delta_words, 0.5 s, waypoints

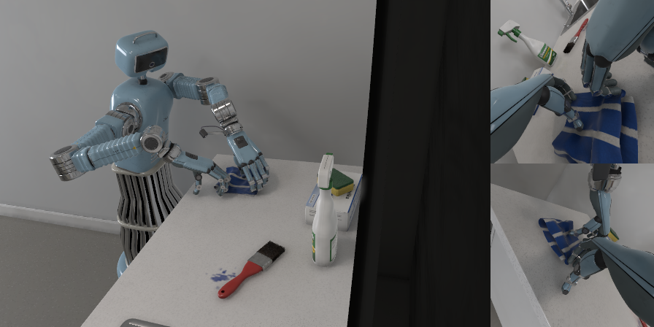R -183 736 1162, -10 99 -12, 99 11 11, 59, tips 16 52 128, 26 128 127, 7 127 127, -11 128 122, -28 131 106. L -49 732 1193, 5 98 21, -44 -17 88, 59, tips 16 -51 128, 25 -126 127, 7 -127 127, -11 -128 123, -27 -131 106. Camera 758, -4 49 87, 100 8 0

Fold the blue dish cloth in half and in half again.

R left 5 down 3 away 1 tipleft 1 close 1t500499500i500498500m500500500r500500500l500500499 L down 3 tipaway 0 open 1t500500500i500499500m500500500r500500500l500500500
